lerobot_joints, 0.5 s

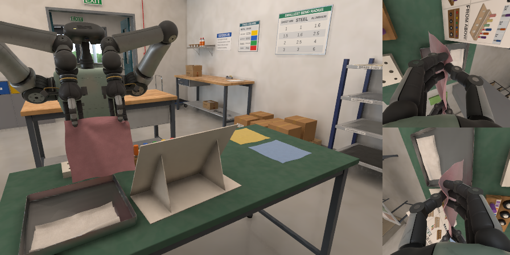R joints 143 25 -107 125 -71 21 9, 462 -79 296, 37 1 -93, -93 -1 -37, 0, tips 0 -7 143, 23 3 144, 0 10 147, -23 4 144. L joints 144 26 -108 126 -70 21 10, 459 83 294, 37 0 -93, 93 0 37, 0, tips 0 6 142, 23 -6 145, 0 -12 146, -23 -6 145. Torso joints 683. Base. Camera 1399 -41 537, -87 40 -30, 42 91 0
{"right_j1.pos": 142.8, "right_j2.pos": 25.4, "right_j3.pos": -107.2, "right_j4.pos": 125.3, "right_j5.pos": -70.6, "right_j6.pos": 20.7, "right_j7.pos": 8.8, "right_grip.pos": 0, "right_thumb_x.pos": 0.0, "right_thumb_y.pos": -6.7, "right_thumb_z.pos": 143.4, "right_index_x.pos": 23.0, "right_index_y.pos": 3.5, "right_index_z.pos": 144.1, "right_middle_x.pos": 0.0, "right_middle_y.pos": 10.2, "right_middle_z.pos": 147.1, "right_ring_x.pos": -23.0, "right_ring_y.pos": 4.2, "right_ring_z.pos": 144.2, "left_j1.pos": 143.7, "left_j2.pos": 25.6, "left_j3.pos": -108.0, "left_j4.pos": 126.4, "left_j5.pos": -69.8, "left_j6.pos": 20.6, "left_j7.pos": 9.8, "left_grip.pos": 0, "left_thumb_x.pos": 0.0, "left_thumb_y.pos": 6.0, "left_thumb_z.pos": 142.4, "left_index_x.pos": 23.0, "left_index_y.pos": -5.9, "left_index_z.pos": 144.7, "left_middle_x.pos": 0.0, "left_middle_y.pos": -11.8, "left_middle_z.pos": 146.4, "left_ring_x.pos": -23.0, "left_ring_y.pos": -6.3, "left_ring_z.pos": 144.7, "t1.pos": 683.1, "forward.pos": 0.0, "left.pos": 0.0, "turn_left.pos": 0.0}

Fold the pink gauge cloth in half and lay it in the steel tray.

{"right_j1.pos": 143.1, "right_j2.pos": 31.7, "right_j3.pos": -109.0, "right_j4.pos": 127.5, "right_j5.pos": -71.4, "right_j6.pos": 19.8, "right_j7.pos": 3.0, "right_grip.pos": 0, "right_thumb_x.pos": 0.0, "right_thumb_y.pos": -1.2, "right_thumb_z.pos": 141.0, "right_index_x.pos": 23.0, "right_index_y.pos": 4.0, "right_index_z.pos": 144.6, "right_middle_x.pos": 0.0, "right_middle_y.pos": 2.6, "right_middle_z.pos": 144.5, "right_ring_x.pos": -23.0, "right_ring_y.pos": 4.1, "right_ring_z.pos": 144.1, "left_j1.pos": 142.2, "left_j2.pos": 18.9, "left_j3.pos": -106.1, "left_j4.pos": 122.3, "left_j5.pos": -70.2, "left_j6.pos": 21.1, "left_j7.pos": 14.4, "left_grip.pos": 0, "left_thumb_x.pos": 0.0, "left_thumb_y.pos": 2.6, "left_thumb_z.pos": 141.0, "left_index_x.pos": 23.0, "left_index_y.pos": -6.5, "left_index_z.pos": 144.7, "left_middle_x.pos": 0.0, "left_middle_y.pos": -6.7, "left_middle_z.pos": 144.3, "left_ring_x.pos": -23.0, "left_ring_y.pos": -6.2, "left_ring_z.pos": 144.7, "t1.pos": 683.1, "forward.pos": 0.0, "left.pos": 0.0, "turn_left.pos": 0.0}
